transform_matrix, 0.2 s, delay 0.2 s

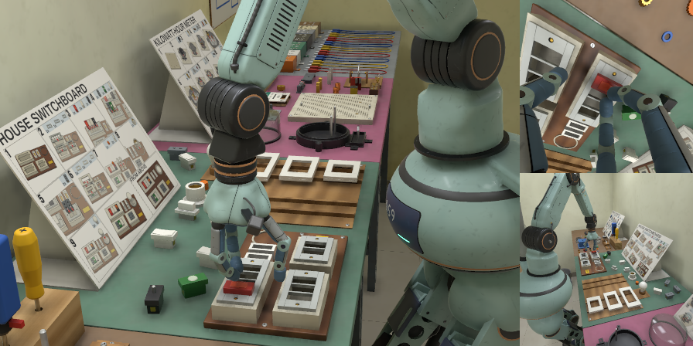R 405 197 79, 1 0 -100, 91 -42 1, 37, tips 0 -60 147, 8 5 147, -8 5 146. Base. Camera 548 1079 611, -18 -90 -39, -98 21 -3
matrix: 0.418 0.909 0.011 0.405 0.909 -0.418 0.001 0.197 0.006 0.010 -1.000 0.079; gripper: 0.037; thumb: 0.000 -0.060 0.147; index: 0.008 0.005 0.147; middle: -0.008 0.005 0.146
base: 0.000 0.000 0.000

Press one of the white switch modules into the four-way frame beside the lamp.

matrix: 0.417 0.909 0.011 0.411 0.909 -0.417 0.001 0.185 0.005 0.009 -1.000 0.089; index: 0.008 0.005 0.146; middle: -0.009 0.004 0.146
